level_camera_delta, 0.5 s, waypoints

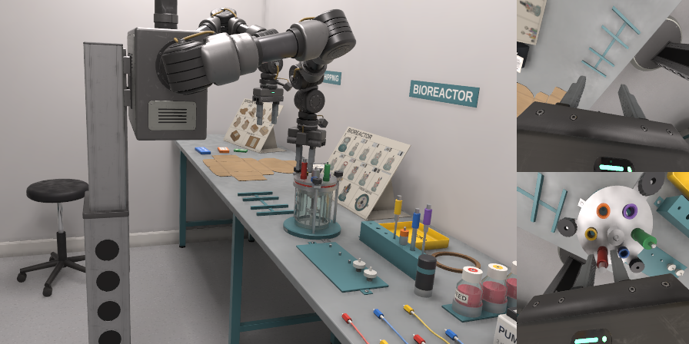R 160 343 1487, 0 100 0, 88 0 -47, 27. L 43 245 1784, 0 100 0, -76 0 -65, 60. Base. Camera 552, 1 24 97, 100 -5 0

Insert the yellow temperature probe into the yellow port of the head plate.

R501460498 L500500500 B500500500
